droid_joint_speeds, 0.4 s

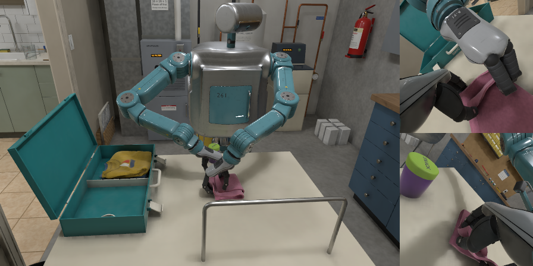R joints 61 49 -81 107 86 -40 -43, 420 -107 835, 10 11 -99, 6 99 11, 23, tips 15 29 124, 21 66 125, 4 67 125. L joints 78 -6 -92 48 94 -54 -40, 508 -106 833, 0 13 -99, -3 99 13, 34, tips 15 -22 124, 21 -72 125, 4 -71 125. Torso joints 308. Base. Camera 1318 -251 1477, -89 8 -45, 8 100 1

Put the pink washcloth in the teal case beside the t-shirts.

[0.15, -0.02, -0.08, 0.06, -0.27, -0.29, 0.31, 0.76, 0.000, 0.000, 0.000, 0.000, 0.000, 0.000, 0.000, -0.003, 0.001, -0.12, 0.08, 0.16, 0.07, 0.07, 0.18, -0.18, 0.64, 0.000, 0.000, 0.000, 0.000, 0.000, 0.000, 0.000, 0.000, 0.000, 0.000, 0.000, 0.000, 0.000]
